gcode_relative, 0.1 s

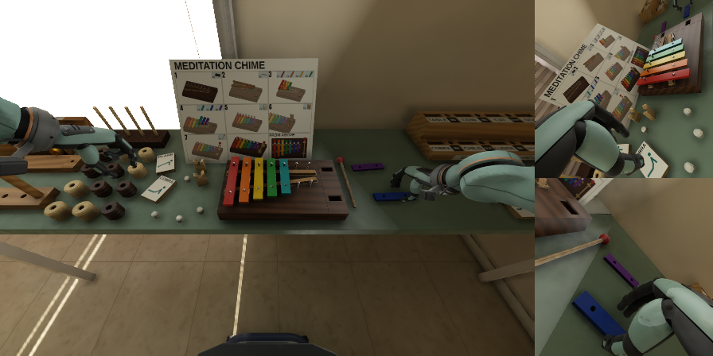R 529 -367 811, 0 0 -100, 100 3 0, 36, tips 13 15 104, 18 64 105, 4 64 105. L 492 301 950, 0 0 -100, -82 58 0, 17, tips 12 -19 105, 12 -60 106, 5 -37 62. Base. Head 0 34. Camera 227 0 1232, 64 0 -77, 0 -100 0

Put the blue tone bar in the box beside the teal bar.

T1 G91 G1 X0.5 Y0.0 Z-3.2
T2 G91 G1 X0.0 Y0.0 Z0.0 A0.0 B0.0 C0.0 S16.9
